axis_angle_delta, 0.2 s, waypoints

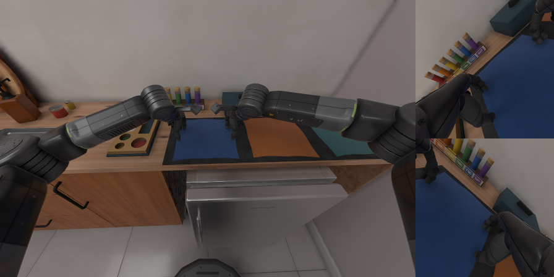R 599 -100 33, 0 0 -100, 99 12 0, 54, tips 15 12 124, 23 82 126, 7 82 125, -10 40 66, -22 39 60. L 591 114 32, 0 1 -100, -100 7 0, 54, tips 14 -12 124, 24 -82 125, 6 -81 125, -10 -41 66, -21 -39 60. Base. Head 0 36. Camera 148 0 414, 73 0 -68, 0 -100 0

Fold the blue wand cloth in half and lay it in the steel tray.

right position: 0.0 0.0 -0.3; gripper: 5.5; thumb: 0.0 0.0 0.0; index: 0.0 0.0 0.0; middle: 0.0 0.0 0.0; ring: 0.0 0.0 0.0; little: 0.0 0.0 0.0
left position: 0.0 0.0 -0.3; gripper: 5.4; thumb: 0.0 0.0 0.0; index: 0.0 0.0 0.0; middle: 0.0 0.0 0.0; ring: 0.0 0.0 0.0; little: 0.0 0.0 0.0
base: 0.0 0.0 0.0
head: 0.1 0.0
